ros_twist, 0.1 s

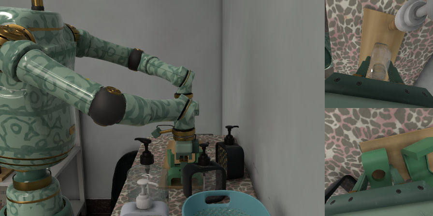R 519 -87 785, 0 2 -100, -2 100 2, 54. L 513 210 832, 1 -1 -100, 100 -3 1, 46. Base. Camera 553 -1241 1260, -8 97 -22, 100 8 -3

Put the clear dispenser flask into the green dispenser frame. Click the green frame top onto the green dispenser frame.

right_twist: {linear: {x: 0.000, y: 0.000, z: 0.000}, angular: {x: 0.00, y: 0.00, z: 0.00}}
right_gripper: {position: 0.036}
left_twist: {linear: {x: 0.000, y: 0.000, z: 0.000}, angular: {x: 0.00, y: 0.00, z: 0.00}}
left_gripper: {position: 0.027}
cmd_vel: {linear: {x: 0.000, y: 0.000}, angular: {z: 0.00}}
